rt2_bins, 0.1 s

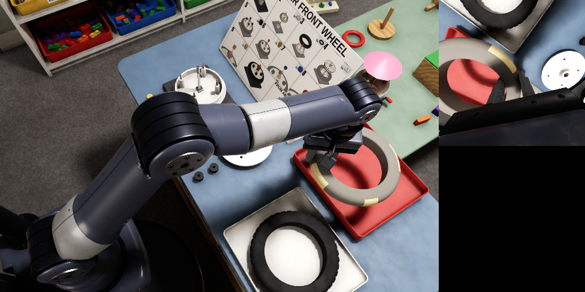R 630 -86 139, -2 1 -100, -80 60 2, 32. Base. Camera 249 -266 843, 24 41 -88, 86 -51 0

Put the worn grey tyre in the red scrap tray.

0 142 125 119 128 128 128 254 128 128 128
